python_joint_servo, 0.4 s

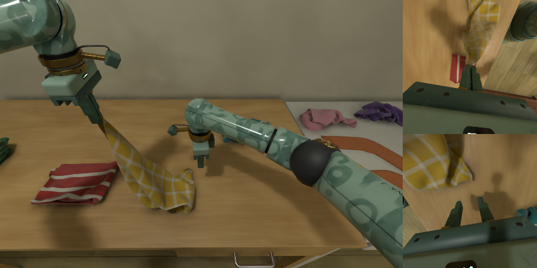R joints 70 2 -75 64 98 -111 -1, 514 4 902, -1 -1 -100, 100 8 -1, 36. L joints 108 51 -89 103 142 -122 6, 466 255 1136, 0 0 -100, -100 -1 0, 2. Torso joints 368. Base. Head 0 45. Camera 137 0 1407, 71 0 -71, 0 -100 0
right.servo_j([1.230, 0.040, -1.313, 1.117, 1.707, -1.934, -0.010])
right.gripper.move(0.036)
left.servo_j([1.882, 0.882, -1.548, 1.790, 2.481, -2.133, 0.097])
left.gripper.move(0.002)
torso.move(0.368)
base.move(0.000, 0.000, 0.000)
head.move(0.000, 0.784)

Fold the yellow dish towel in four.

right.servo_j([1.217, -0.116, -1.312, 0.891, 1.609, -1.837, -0.193])
left.servo_j([1.882, 0.881, -1.548, 1.791, 2.481, -2.133, 0.098])
left.gripper.move(0.003)
head.move(-0.001, 0.785)
